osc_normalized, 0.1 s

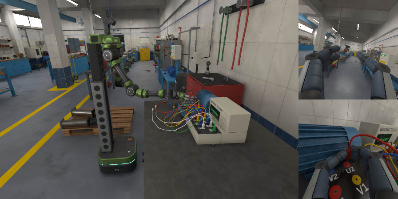R 794 -521 1066, 84 -53 -10, -51 -83 22, 6, tips 0 -10 145, 12 13 147, -12 12 147. L 206 690 1329, -18 89 42, 98 15 11, 40, tips 0 29 146, 12 -28 147, -12 -28 146. Base. Camera 336 -1722 1531, 5 94 -35, 100 -7 -3

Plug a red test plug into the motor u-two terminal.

[0.004, 0.001, 0.001, 0.000, 0.000, 0.000, 1.00, 0.000, 0.000, 0.000, 0.000, 0.000, 0.000, 0.000, 0.000, 0.000, 0.000, 0.000, 0.000, 0.000, 0.000, 0.000, 0.37, 0.000, 0.000, 0.000, 0.000, 0.000, 0.000, 0.000, 0.000, 0.000, 0.000, 0.000, 0.000]
